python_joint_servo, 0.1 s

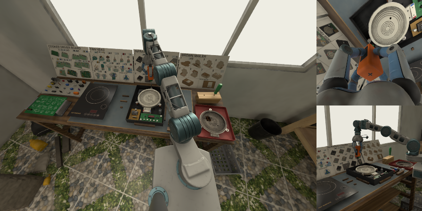R joints -21 -3 57 28 14 95 -87, 695 264 227, 0 2 -100, -13 99 2, 35, tips 0 -26 157, 28 0 157, 0 28 157, -26 0 157. Torso joints 580. Base. Head 3 55. Camera 12 167 761, 57 3 -82, 5 -100 0
arm.servo_j([-0.370, -0.057, 0.987, 0.491, 0.245, 1.655, -1.518])
arm.gripper.move(0.035)
arm.move_thumb(0.000, -0.026, 0.157)
arm.move_index(0.028, 0.000, 0.157)
arm.move_middle(0.000, 0.028, 0.157)
arm.move_ring(-0.026, 0.000, 0.157)
torso.move(0.580)
base.move(0.000, 0.000, 0.000)
head.move(0.054, 0.961)

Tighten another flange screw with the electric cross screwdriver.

arm.servo_j([-0.372, -0.062, 0.955, 0.524, 0.250, 1.652, -1.515])
arm.gripper.move(0.020)
arm.move_thumb(0.000, 0.001, 0.143)
arm.move_index(-0.015, -0.002, 0.126)
arm.move_middle(0.001, -0.016, 0.125)
arm.move_ring(0.017, -0.002, 0.127)
head.move(0.053, 0.959)
